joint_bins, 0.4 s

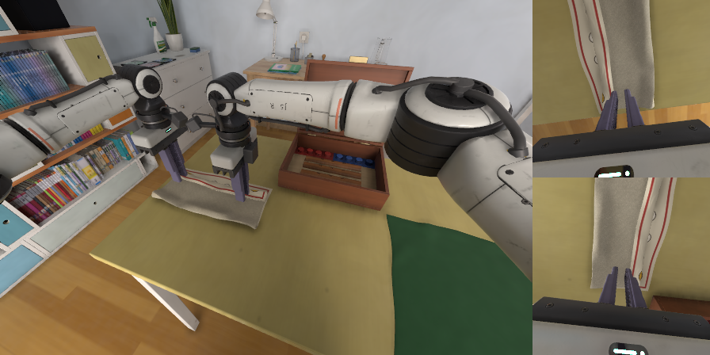R joints 99 -7 -102 56 -76 85 -9, 521 63 46, 2 -1 -100, 94 -34 2, 16. L joints 86 32 -77 62 82 -96 -81, 598 254 44, 2 -1 -100, -94 35 -2, 16. Torso joints 215. Base. Head 0 42. Camera 154 0 431, 74 0 -67, 0 -100 0

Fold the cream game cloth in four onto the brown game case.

122 127 125 129 125 122 130 31 122 129 127 131 125 134 130 31 128 128 128 128 128 128
